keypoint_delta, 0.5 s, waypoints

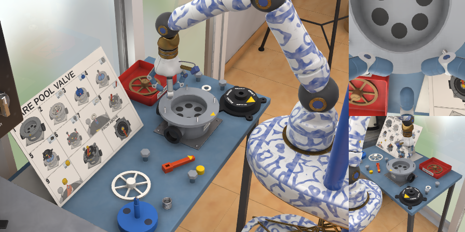R -20 1068 1382, 0 100 1, -81 0 -59, 37, tips 0 -26 132, 23 13 133, -23 13 132. Base. Camera 1195, 0 64 76, 100 0 0

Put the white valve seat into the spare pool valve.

R471518332502499507502500492t500500500i500500500m500500500 B500500500
